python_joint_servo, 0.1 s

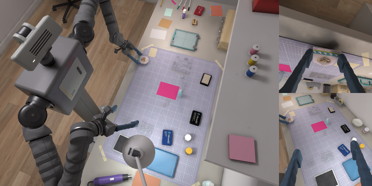R joints 58 46 -29 139 -126 103 -28, 414 -87 386, 34 65 -68, 93 -32 17, 124. L joints 56 108 -119 139 0 -45 111, 256 466 33, 56 10 -82, -17 99 1, 65. Camera 628 -320 1262, -20 38 -90, 94 34 -6
right.servo_j([1.009, 0.809, -0.504, 2.420, -2.192, 1.792, -0.482])
right.gripper.move(0.124)
left.servo_j([0.970, 1.880, -2.083, 2.430, -0.008, -0.791, 1.939])
left.gripper.move(0.065)

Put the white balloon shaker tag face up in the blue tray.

left.servo_j([0.958, 1.803, -1.893, 2.399, 0.272, -0.827, 1.801])
left.gripper.move(0.063)
